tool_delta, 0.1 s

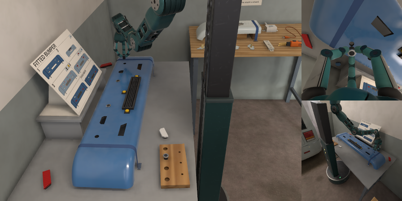R -204 667 1505, -1 100 0, 2 0 -100, 19, tips 0 -17 152, 15 9 153, -16 9 152. Base. Camera 845, -3 56 83, 100 6 0

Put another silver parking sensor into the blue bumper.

R500500500500500500485t500509496i491493496m508492496 B500500500
